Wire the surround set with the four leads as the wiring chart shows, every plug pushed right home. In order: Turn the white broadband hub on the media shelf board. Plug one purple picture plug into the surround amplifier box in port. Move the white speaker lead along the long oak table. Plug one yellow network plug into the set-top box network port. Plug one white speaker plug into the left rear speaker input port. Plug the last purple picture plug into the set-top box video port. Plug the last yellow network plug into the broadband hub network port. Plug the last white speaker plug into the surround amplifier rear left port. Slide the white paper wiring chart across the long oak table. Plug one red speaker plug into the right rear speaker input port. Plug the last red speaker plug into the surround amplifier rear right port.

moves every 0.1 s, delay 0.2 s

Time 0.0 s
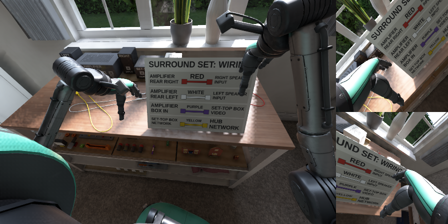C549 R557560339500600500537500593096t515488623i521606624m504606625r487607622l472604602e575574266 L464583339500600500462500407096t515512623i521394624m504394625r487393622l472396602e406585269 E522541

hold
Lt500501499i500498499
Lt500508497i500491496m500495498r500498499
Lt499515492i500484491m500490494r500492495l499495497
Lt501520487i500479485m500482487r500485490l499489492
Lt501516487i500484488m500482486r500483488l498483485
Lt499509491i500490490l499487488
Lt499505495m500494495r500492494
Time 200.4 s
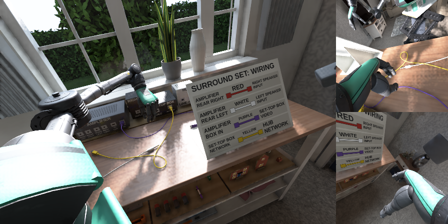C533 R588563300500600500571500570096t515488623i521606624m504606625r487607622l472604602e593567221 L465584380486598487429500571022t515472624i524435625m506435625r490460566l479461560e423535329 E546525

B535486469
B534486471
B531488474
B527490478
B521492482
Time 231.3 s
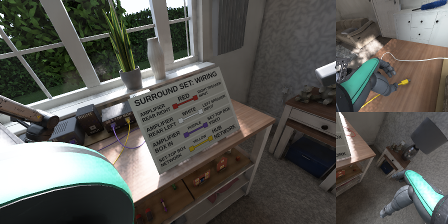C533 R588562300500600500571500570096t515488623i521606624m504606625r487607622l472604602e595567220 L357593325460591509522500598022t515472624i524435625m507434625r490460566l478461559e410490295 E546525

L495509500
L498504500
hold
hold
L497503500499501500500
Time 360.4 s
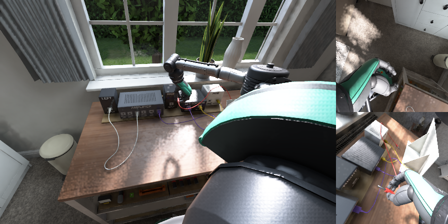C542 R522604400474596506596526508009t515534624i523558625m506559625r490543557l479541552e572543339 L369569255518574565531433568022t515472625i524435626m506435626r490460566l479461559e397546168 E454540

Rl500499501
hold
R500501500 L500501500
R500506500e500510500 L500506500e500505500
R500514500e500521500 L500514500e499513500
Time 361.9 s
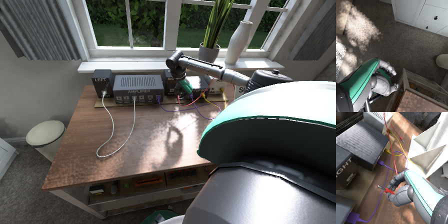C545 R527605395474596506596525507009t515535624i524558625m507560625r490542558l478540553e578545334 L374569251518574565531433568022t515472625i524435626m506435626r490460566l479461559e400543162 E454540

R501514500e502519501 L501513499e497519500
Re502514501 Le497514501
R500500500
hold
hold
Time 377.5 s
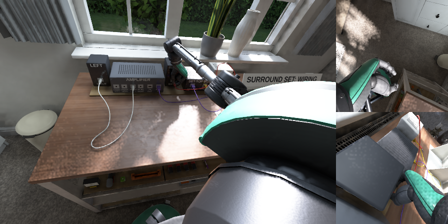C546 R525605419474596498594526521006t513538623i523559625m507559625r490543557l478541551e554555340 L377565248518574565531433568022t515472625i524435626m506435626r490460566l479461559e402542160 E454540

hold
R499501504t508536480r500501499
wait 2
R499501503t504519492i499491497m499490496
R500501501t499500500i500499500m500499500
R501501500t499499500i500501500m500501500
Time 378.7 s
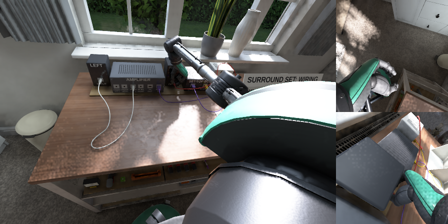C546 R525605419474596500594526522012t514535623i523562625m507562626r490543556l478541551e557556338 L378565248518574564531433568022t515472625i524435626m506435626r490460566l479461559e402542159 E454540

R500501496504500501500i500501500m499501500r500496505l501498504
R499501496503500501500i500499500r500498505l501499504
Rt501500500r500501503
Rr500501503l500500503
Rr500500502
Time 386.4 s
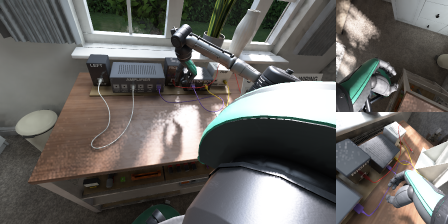C546 R528584397473596505591523534022t515528624i524565626m506565625r490540566l479539560e582544332 L377566248518574564531433568022t515472625i524435626m506435626r490460566l479461559e402542159 E454540

R478474510502484497500
R476480511502483497500
R475483511502482497500
R474484511503482497500
R474484511503483498500
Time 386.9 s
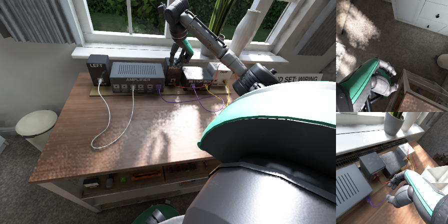C546 R518567401477597500578518560022t515528624i524565626m506565625r490540566l479539560e572546337 L377566248518574564531433568022t515472625i524435626m506435626r490460566l479461559e402542159 E454540

R475484511503483498500
R475483511502482497500
R474484511502482497500
R474484511503483498500
R475484511503483498500
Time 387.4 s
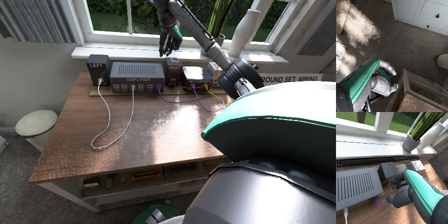C546 R505559407483598497555512582022t515528624i524565626m506565625r490540566l479539560e560545341 L377566248518574564531433568022t515472625i524435626m506435626r490460566l479461559e402542159 E454540

R475484511503482498500
R475484511503482498500
R475484511503483498500
R475483511503483497500
R474484510503482497500
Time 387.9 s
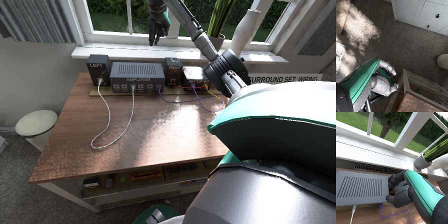C546 R491551413488599496526507596022t515528624i524565626m506565625r490540566l479539560e549541343 L377566248518574564531433568022t515472625i524435626m506435626r490460566l479461559e402542159 E454540

R474484510502482498500
R475484511502483498500
R476484510503484498500
R478486509503485498500
R483489507502488499500
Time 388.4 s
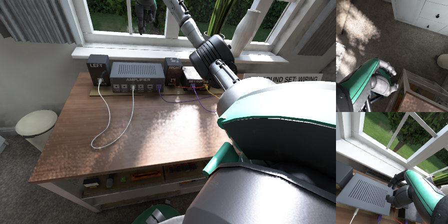C546 R477541420495600497491502600022t515528624i524565626m506565625r490540566l479539560e533532343 L377566248518574564531433568022t515472625i524435626m506435626r490460566l479461559e402542159 E454540

R489493505501492499500
R495497502
hold
hold
hold
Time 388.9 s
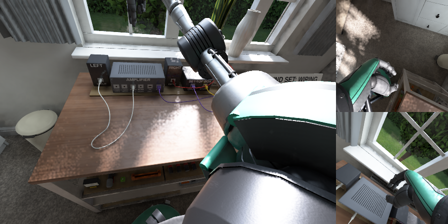C546 R470537422498600499476501597022t515528624i524565626m506565625r490540566l479539560e527527342 L377566248518574564531433568022t515472625i524435626m506435626r490460566l479461559e402542159 E454540

hold
B499499500
B497497501
R501499500 B494494502
B492492502
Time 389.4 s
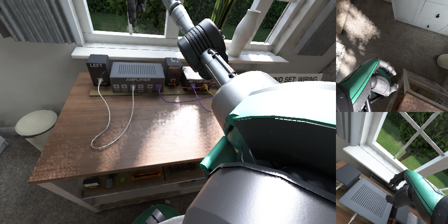C546 R470537422498600499476501597022t515528624i524565626m506565625r490540566l479539560e528527342 L378566248519574564531433568022t515472625i524435626m506435626r490460566l479461559e402542159 E454540

B489489503
B487487504
B485485505
B483482505
B480480506
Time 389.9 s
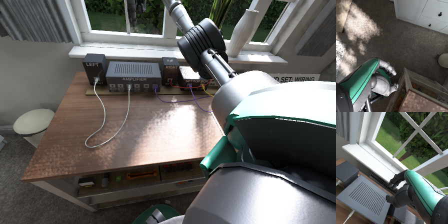C546 R470537422498600499476501597022t515528624i524565626m506565625r490540566l479539560e526527342 L377566248518574564531433568022t515472625i524435626m506435626r490460566l479461559e401542159 E454540

B477478506
B475476507
B474473508
B472471508
B470469508
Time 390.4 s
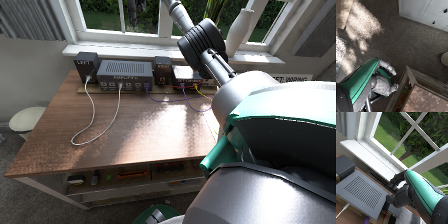C546 R470537422498600499476501597022t515528624i524565626m506565625r490540566l479539560e527527343 L377566248518574565531433568022t515472625i524435626m506435626r490460566l479461559e402542159 E454540

B468468509
B466466510
B465464511
B463463511
B462461511
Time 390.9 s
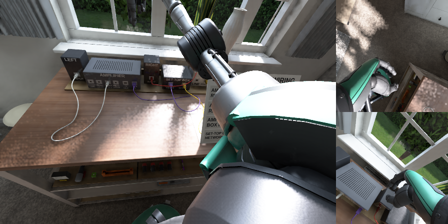C546 R470537422498600499476501597022t515528624i524565626m506565625r490540566l479539560e525527342 L378566248518574564531433568022t515472625i524435626m506435626r490460566l479461559e399542160 E454540

B461460511
B460459512
B458458512
B457456512
B457456512
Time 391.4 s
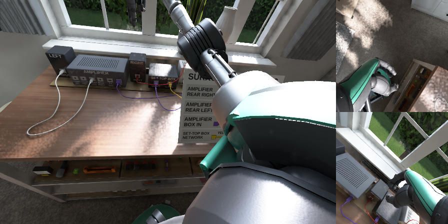C546 R470537422498600499476501597022t515528624i524565626m506565625r490540566l479539560e525527342 L378566248518574564531433568022t515472625i524435626m506435626r490460566l479461559e398542159 E454540

B456455513
B455455513
B455454513
B455454513
B455454514
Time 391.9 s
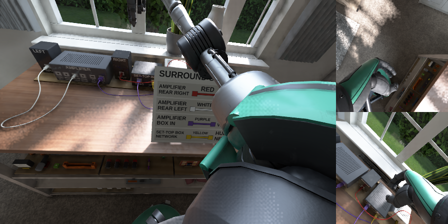C546 R470537422498600499476501597022t515528624i524565626m506565625r490540566l479539560e524527342 L377566248518574564531433568022t515472625i524435626m506435626r490460566l479461559e398542159 E454540

B455454513
B455454513
B455454513
B455454513
B456455513
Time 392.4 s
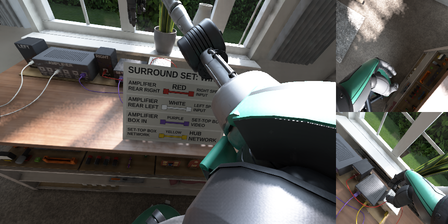C546 R470537422498600499476501597022t515528624i524565626m506565625r490540566l479539560e524527342 L377566248518574564531433568022t515472625i524435626m506435626r490460566l479461559e398542160 E454540

B457456513
B457457513
B458457512
B459458512
B460459511
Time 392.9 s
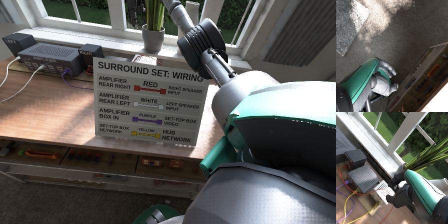C546 R470537422498600499476501597022t515528624i524565626m506565625r490540566l479539560e527527342 L377566248518574565531433568022t515472625i524435626m506435626r490460566l479461559e402542159 E454540

B461461511
B463463511
B465464511
B466465510
B467467509
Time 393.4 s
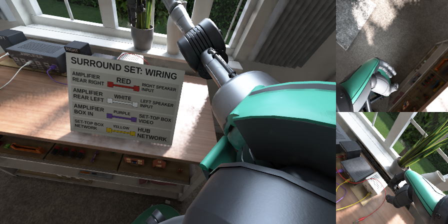C546 R470537422498600499476501597022t515528624i524565626m506565625r490540566l479539560e525527342 L377565248518574564531433568022t515472625i524435626m506435626r490460566l479461559e399542159 E454540

B469469508
B472471508
B473473508
B475475508
B477477507
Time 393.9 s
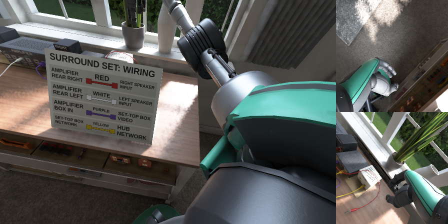C546 R470537422498600499476501597022t515528624i524565626m506565625r490540566l479539560e525527342 L377565248518574565531433568022t515472625i524435626m506435626r490460566l479461559e399542159 E454540

B480479506
B482482505
B484484505
R499500500 B486486504
B488488503
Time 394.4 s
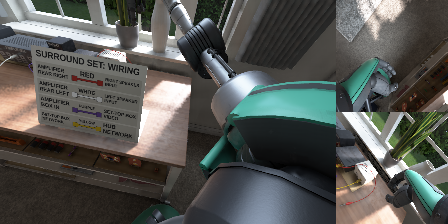C546 R470537422498600499476501597022t515528624i524565626m506565625r490540566l479539560e527527342 L377566248518574564531433568022t515472625i524435626m506435626r490460566l479461559e402542159 E454540

B491491502
B494494502
B496496501
hold
hold
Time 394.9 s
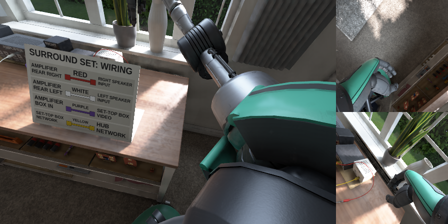C546 R470537422498600499476501597022t515528624i524565626m506565625r490540566l479539560e527527342 L377565248518574564531433568022t515472625i524435626m506435626r490460566l479461559e401542159 E454540

hold
hold
hold
R497500499500498500500
R492501497501494499500e501498500
R486504496502489499500e503496501
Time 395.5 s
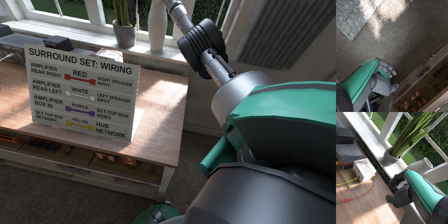C546 R470537422498600499476501597022t515528624i524565626m506565625r490540566l479539560e527527342 L377566248518574564531433568022t515472625i524435626m506435626r490460566l479461559e402542159 E454540

R483506494502486498500e504495501
R481509493501484498500e504492500
R481513492501482499500e505493502
R483515492500482500500e507494501
R486519493499483500500e507494500
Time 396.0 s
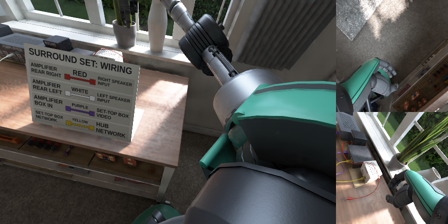C546 R462541420502600501454500589022t515528624i524565626m506565625r490540566l479539560e529524342 L378566248518574564531433568022t515472625i524435626m506435626r490460566l479461559e402542159 E454540

R490520495499485501500e508493501
R494521497499487501500e509494500
R499520498498489502500e509495501
R502518500498492502500e508496500
R504515502499495502500e506496501
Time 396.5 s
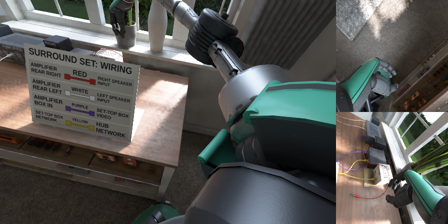C546 R456551416502600500431501572022t515528624i524565626m506565625r490540566l479539560e532521343 L378566248518574565531433568022t515472625i524435626m506435626r490460566l479461559e402542159 E454540

R503510502499496502500e506498499
R503506501e504499500
R502504500
R500500500500500501500
hold
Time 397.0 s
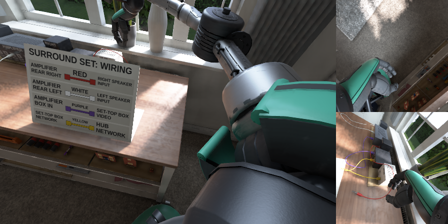C546 R457558417499600498425501566022t515528624i524565626m506565625r490540566l479539560e534520343 L377566248518574564531433568022t515472625i524435626m506435626r490460566l479461559e402542159 E454540

hold
hold
R500504500e501507501 L500503500
R500511500e499520503 L500509500e499508500
R499521500499500499500e499532505 L500517501e498514500
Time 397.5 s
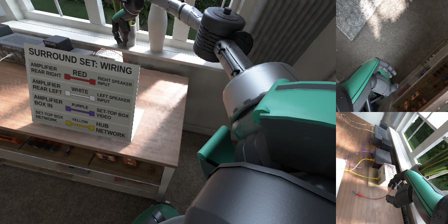C546 R457558417498600498425500566022t515528624i524565626m506565625r490540566l479539560e535520343 L378565248518574565531433568022t515472625i524435626m506435626r490460566l479461559e402542159 E454540

R499527501e500539507 L499524501499500499500e497519500
R499529501e501542508 L499527501e497522499
R499522501e502536507 L499522501e497520499
R500519500500500500500e501533506 L500519500e497519499
R501519499e500532506 L501518499e497519498
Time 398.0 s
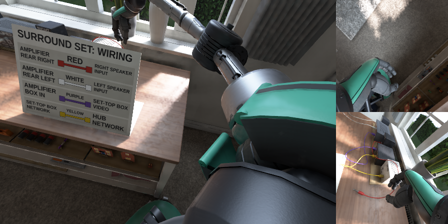C548 R461560414499600498426501567022t515528624i524565626m506565625r490540566l479539560e539526342 L380567246519575564531434568022t515472625i524435626m506435626r490460566l479461559e404540156 E454540

R500519499e500532506 L501519499e498518498
R500517500e500530506 L500518500e497517498
R500518500499500500500e500531506 L499517500e497517499
R500519499e499534506 L500518500e497517498
R500518499e498536506 L501518500e498517498
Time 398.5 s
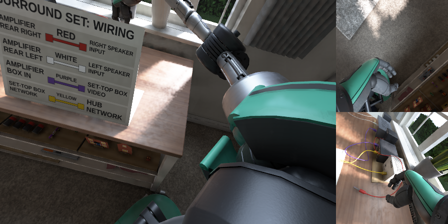C550 R466557411499600498426501567022t515528624i524565626m506565625r490540566l479539560e545530341 L385564242520575563531434568022t515472625i524435626m506435626r490460566l479461559e406536152 E454540

R501513499e497535506 L501514499501500500500e498516498
R501506499501500500500e496531506 L501508499501500501500e498514499
R501498499e495519503 L501501499e499507499
Re496507500 Le500501500
hold
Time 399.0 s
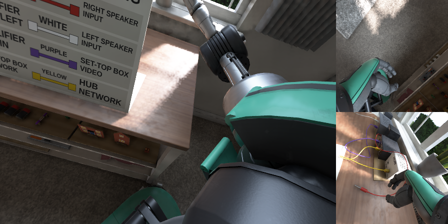C552 R474549405499600498427500569022t515528624i524565626m506565625r490540566l479539560e550535339 L390556238520574564533434567022t515472625i524435626m506434626r490460566l479461559e408530147 E454540

hold
R500503500
R499503500
R499505498
R497509496
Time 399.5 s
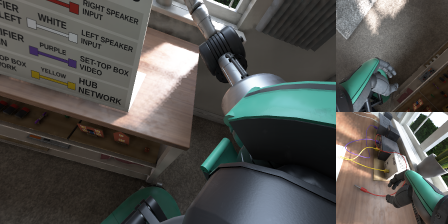C552 R474549405499600498427500568022t515528624i524565626m506565625r490540566l479539560e549535339 L390556238520574564533433567022t515472625i524435626m506435626r490460566l479461559e408530147 E454540

R495517493500499501500
R492524491
R491528490
R491528489
R492527488
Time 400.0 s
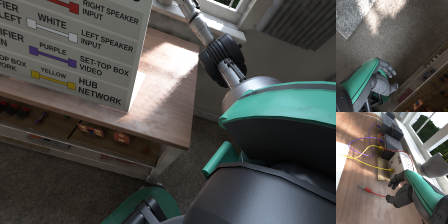C552 R471557402498600498426500568022t515528624i524565626m506565625r490540566l479539560e550539338 L390556238520574564533433567022t515472625i524435626m506435626r490460566l479461559e408530147 E454540

R492525490499499500500
R494519493
R496512495
hold
R500501499
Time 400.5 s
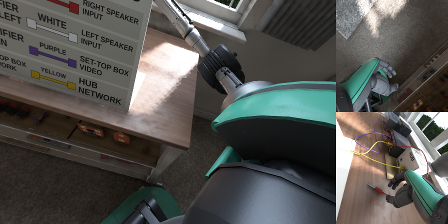C552 R467569397498600497426500567022t515528624i524565626m506565625r490540566l479539560e552546337 L390556238520574564533433567022t515472625i524435626m506435626r490460566l479461559e408530147 E454540

hold
hold
R498503497501500501500
R495507494502500502500
R492511491502500502500
R491513490502500502500
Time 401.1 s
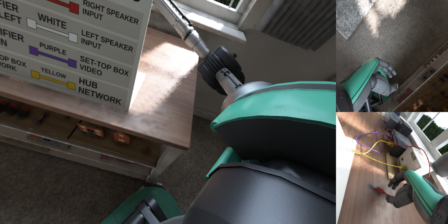C552 R466571396497600498426499567022t515528624i524565626m506565625r490540566l479539560e553547336 L390556238520574564533433567022t515472625i524435626m506435626r490460566l479461559e408530147 E454540

R493514492502500502500
R496512495
R499511498
R499510499
R500509499
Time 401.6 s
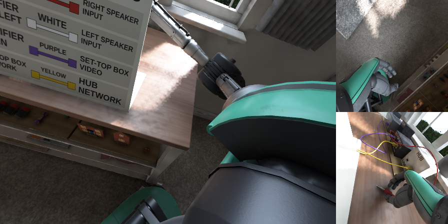C552 R463577393494600501426495567022t515528624i524565626m506565625r490540566l479539560e555550335 L390556238520574564533433567022t515472625i524435626m506435626r490460566l479461559e408530147 E454540

R500508499
R500508500
hold
hold
R500506500t501501500i500499500m500499500
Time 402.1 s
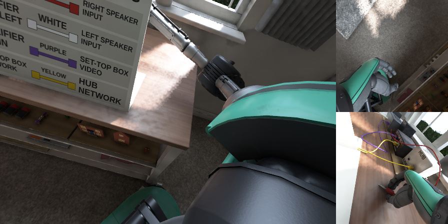C552 R462579393494600501426495567021t514529624i524565626m506565625r490540566l479539560e555551335 L390557239520574564533433567022t515472625i524435626m506435626r490460566l479461559e408530148 E454540

R500505500t501505499i499497499m500498499r500500498l500500498
Rt501506499i499497499m500497499r500500497l501500497
Rr500500497
Ri500499500r500500497l501501497
Ri500499500r500500497
Rt501504499i500499500r500500497l500500498
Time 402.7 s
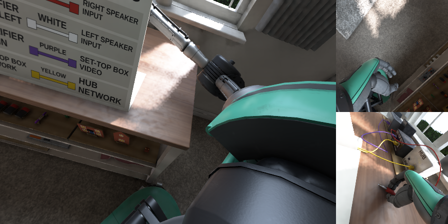C552 R462579393494600501426495567015t515532623i523562625m506563624r490540563l479539557e555551335 L390556238520574564533433567022t515472625i524435626m506435626r490460566l479461559e408530148 E454540

Ri500499500m500499500r500501498l500500498
Rr500501498l500501498
hold
Ri500499500r499501499
hold
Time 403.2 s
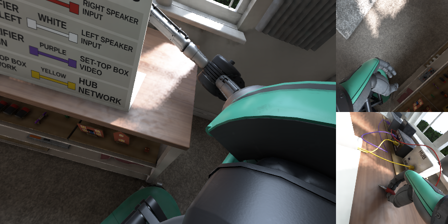C552 R462579393494600501426495567012t515534623i523561625m506562624r490541559l479540553e555551335 L390556238520574564533433567022t515472625i524435626m506435626r490460566l479461559e408530148 E454540

hold
R504496504
R510487509e505491502
R515475514t500502500
R519469516
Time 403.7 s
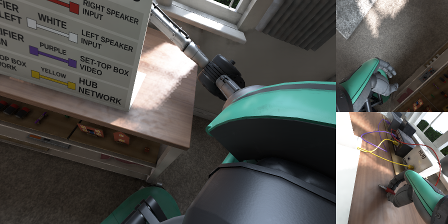C552 R464578393495600501426495567012t515535623i523561625m506562624r490542559l479541553e555551335 L390556238520574564533433567022t515472625i524435626m506435626r490460566l479461559e408530147 E454540

R517472515i500498500m500499500
R513479511t500502500
R507489506m500498500
Rt500503499i500498499
R500499500t500504499i500497499
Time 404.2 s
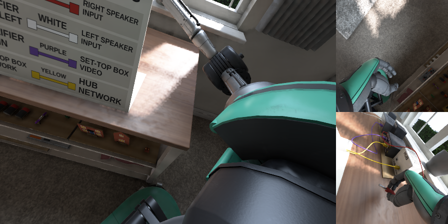C552 R472565401494600501426495567011t515535623i523560625m506561625r490542559l479541553e557545336 L390557238520574564533433567022t515472625i524435626m506435626r490460566l479461559e408530147 E454540

hold
Rm500498499
hold
R503497501500502500500
R507493503500505500500t501504499
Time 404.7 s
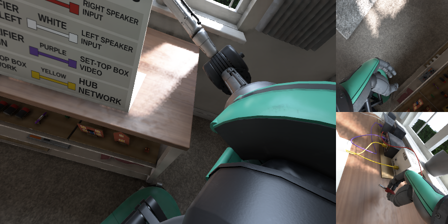C552 R471565401494600501426495567010t515535623i524560625m507561625r490542559l479541553e557544337 L390557238520574564533433567022t515472625i524435626m506435626r490460566l479461559e408530147 E454540

R512486507499509500500
R517481510499513500500
R520476511499515499500
R521474510499516499500
R520471507499517499500
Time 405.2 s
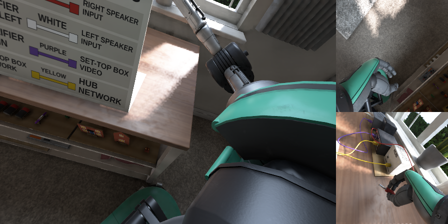C552 R477559404495600501437496578010t515535623i524560625m507561624r490542559l479541553e558542337 L390557238520574564533433567022t515472625i524435626m506435626r490460566l479461559e408530147 E454540

R519468504499517499500
R518465500499517499500
R517463497499516499500
R516464496499516499500e496483502
R515466496499515499500e495482502
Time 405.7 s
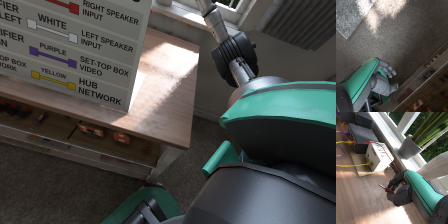C552 R488542406496600500464498593010t515535623i524560625m507561624r490542559l479541553e558536338 L390557238520574564533433567022t515472625i524435626m506435626r490460566l479461559e408530147 E454540

R512474497499511499500
R507483498499507499500
R503492499
hold
R501499499500500500500
